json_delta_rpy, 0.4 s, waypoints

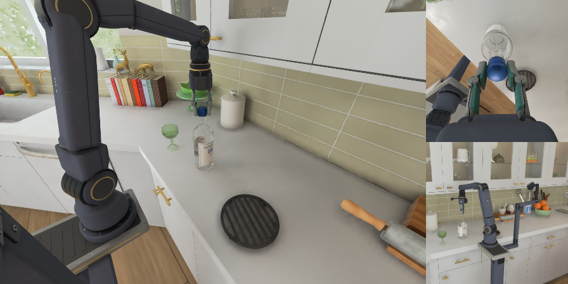R 481 93 261, 1 1 -100, 84 -55 1, 34. Camera 163 -389 512, 50 66 -56, 80 -61 0

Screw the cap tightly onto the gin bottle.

{"arm": {"position": {"x": -1.8, "y": 0.1, "z": -11.1}, "rotation": {"roll": -0.3, "pitch": 0.9, "yaw": -29.7}, "grip": 0.00}}
